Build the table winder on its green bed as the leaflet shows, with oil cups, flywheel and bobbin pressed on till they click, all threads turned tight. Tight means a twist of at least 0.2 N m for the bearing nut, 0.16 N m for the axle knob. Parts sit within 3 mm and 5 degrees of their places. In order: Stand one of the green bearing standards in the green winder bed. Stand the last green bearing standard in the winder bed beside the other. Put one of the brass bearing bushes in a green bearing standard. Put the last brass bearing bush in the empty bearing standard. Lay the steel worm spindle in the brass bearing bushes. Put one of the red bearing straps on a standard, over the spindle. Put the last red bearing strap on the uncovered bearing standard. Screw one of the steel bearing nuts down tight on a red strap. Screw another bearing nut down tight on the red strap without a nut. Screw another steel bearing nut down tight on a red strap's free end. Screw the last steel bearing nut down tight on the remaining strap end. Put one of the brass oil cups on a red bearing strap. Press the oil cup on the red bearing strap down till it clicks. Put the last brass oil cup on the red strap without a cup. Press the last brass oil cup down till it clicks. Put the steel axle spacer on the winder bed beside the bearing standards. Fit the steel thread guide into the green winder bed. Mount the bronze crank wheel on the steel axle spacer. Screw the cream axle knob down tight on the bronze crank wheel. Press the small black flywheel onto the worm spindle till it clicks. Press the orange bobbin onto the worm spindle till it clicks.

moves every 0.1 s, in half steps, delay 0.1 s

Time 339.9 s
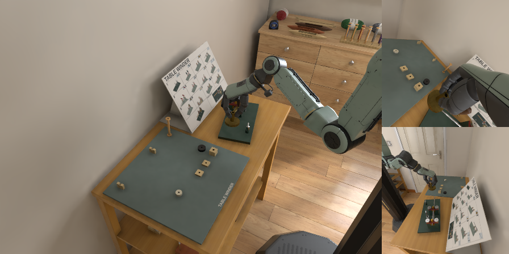C542 R541700495496600501404496529007t520542648i530569650m508567649r486552567e614665417

R520486549502548499500
R522486550502548499500
R521486551502548499500
R520486553502548499500
R522488554502546499500
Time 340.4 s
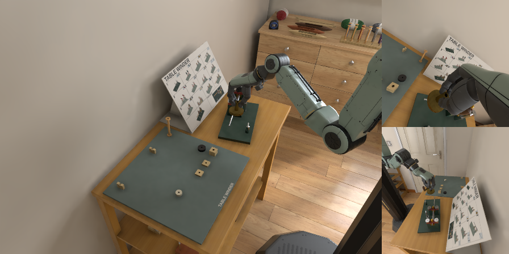C542 R547697509497600502428496569007t520542648i530569650m508567649r486552567e614665418

R524488554501546498500t499519493
R524488556501548498500
R523488560502548499500
R525488561502546499500
R526488563501546498500
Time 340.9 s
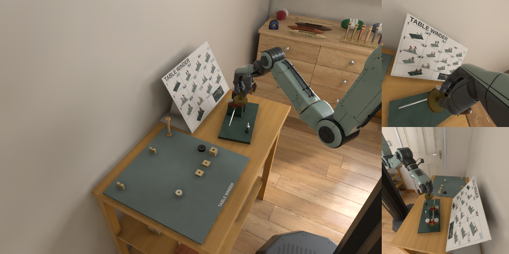C542 R554695524498600503461496592007t519542648i530569649m508567649r486552567e611664423

R526490563501544498500
R524490563502540499500
R523492558502534499500
R521498551501526498500
R519504545501520498500
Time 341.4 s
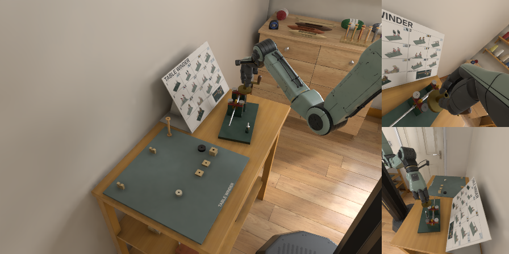C542 R561693542499600503500497600007t519542648i530569649m508567649r486552567e605659436

R514512533i499491497
R509516519
R504510507501500498500
hold
hold
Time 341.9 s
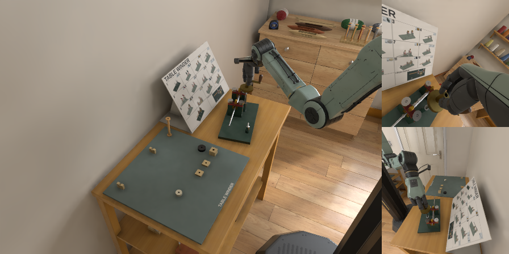C542 R564697547500600503505497600007t519542648i531568650m508567650r486552567e604658439

hold
R500498500
R500502500502496494500
R499504498504492487500
R497504497504492485500
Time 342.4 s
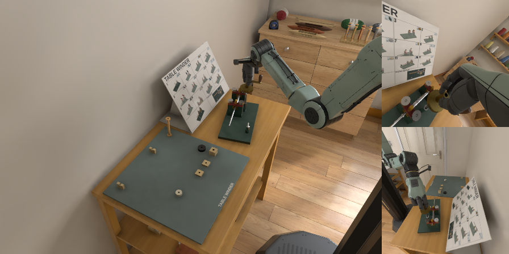C542 R564697547505600505502495600007t519542648i531568650m508567650r486552567e604658439

R497506497504492487500
R497506497
R501506498501498498500
R502508501
R502508501
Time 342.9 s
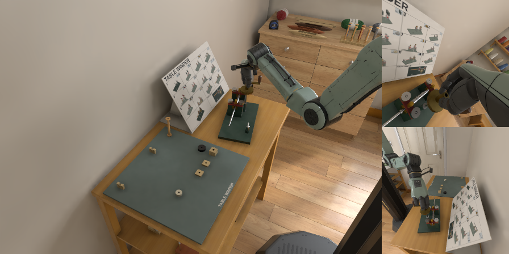C542 R564700547511599507497493600007t519542648i531568650m508567650r486552567e603658438

R501508498
R499508498
R499506498
R500504500
R502506501
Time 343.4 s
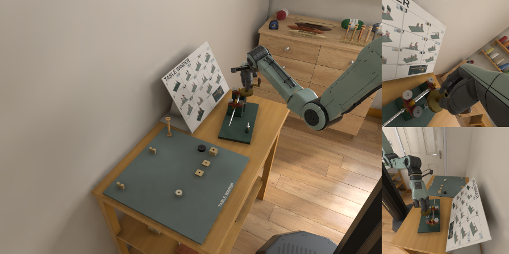C542 R563703547511599507497493600007t519542648i531568650m508567650r486552567e603658438

R500506500
R501506498
R501510498
R500498500
Rt501518494m499489495
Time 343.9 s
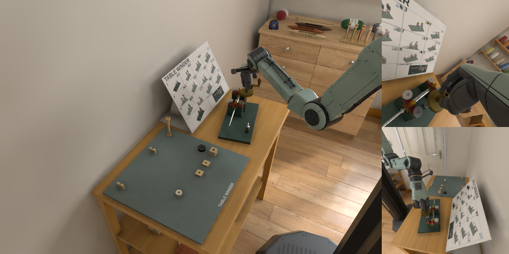C542 R564704547511599507497493600007t519542648i531568650m508568650r486552567e603658438

hold
R501496498
hold
hold
hold
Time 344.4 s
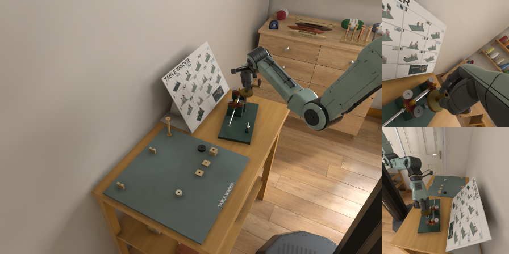C542 R564703547511599507497493600006t519542648i531568650m507567650r486552567e603659438

R501500498501500498500
R502502494
hold
R502496499
R503496503
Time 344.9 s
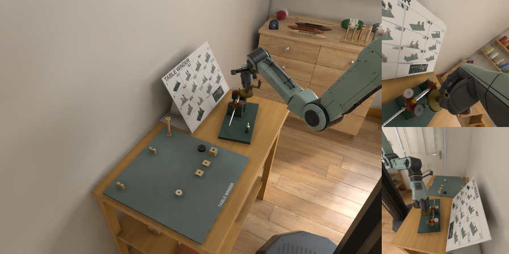C542 R564704547512599507497493600006t519542648i531568650m507567650r486552567e604659437

hold
R499498502
R496498501
hold
R497496497
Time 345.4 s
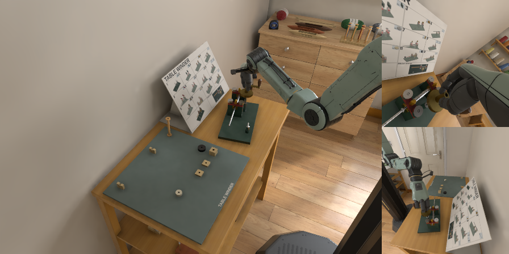C542 R563704547512599507497493600006t519542648i531568650m507567650r486552567e603658438

R499496496
R502496494
R504498495
R505498497
R506498502
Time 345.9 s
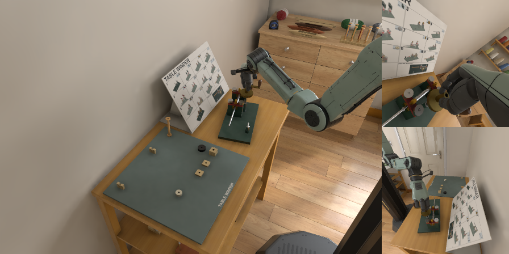C542 R564704546512599507497493600006t519542648i531568650m507567650r486552567e604659437

R503498503t502518494i497490496m500489494
R501498504
R501496504
R497496503
R495496503
